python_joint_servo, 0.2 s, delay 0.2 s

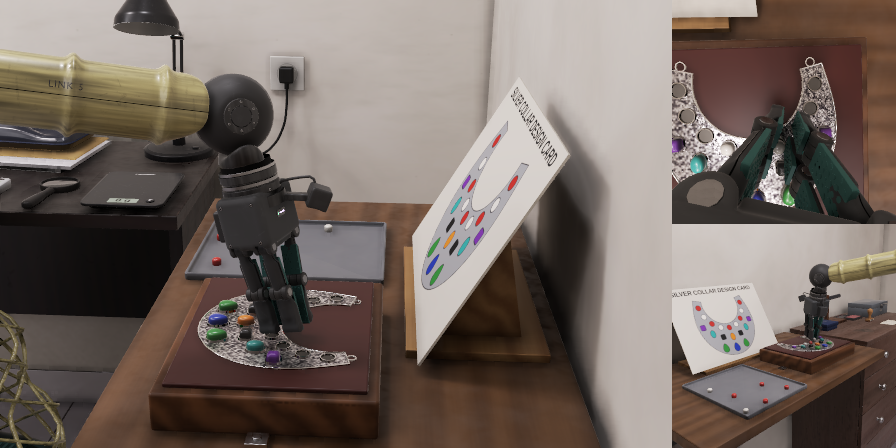R joints 126 49 49 90 -77 -69 43, 858 -403 927, 25 -5 -97, -18 -98 1, 13. Torso joints 484. Base. Camera 1123 -1291 1380, -21 91 -35, 97 23 1
arm.servo_j([2.204, 0.863, 0.861, 1.569, -1.351, -1.201, 0.750])
arm.gripper.move(0.013)
torso.move(0.484)
base.move(0.000, 0.000, 0.000)

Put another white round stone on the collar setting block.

arm.servo_j([2.199, 0.867, 0.858, 1.574, -1.353, -1.186, 0.754])
arm.gripper.move(0.008)
